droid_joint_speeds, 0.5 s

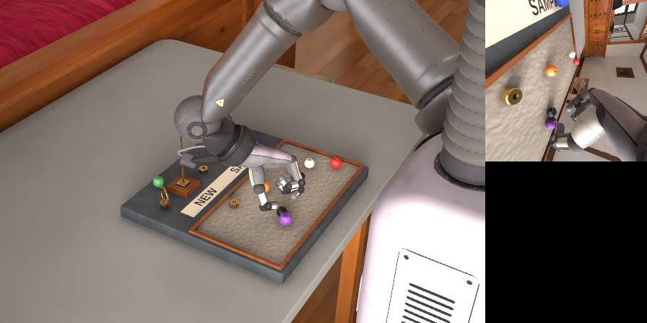R joints 123 22 18 99 132 87 -50, 352 -226 48, -57 19 -80, -32 -95 0, 16, tips 14 20 90, 14 59 91, 6 37 63, -9 34 55. Torso joints 625. Base. Camera -45 527 713, 44 -70 -57, -84 -54 1

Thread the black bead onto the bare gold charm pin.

[-0.22, -0.02, 0.04, -0.21, 0.02, 0.09, -0.19, 0.80, 0.000, 0.000, 0.000, 0.000, 0.000, 0.000, 0.000, 0.000, 0.000, 0.000, 0.000, 0.000, 0.000, 0.000, 0.000, 0.000]
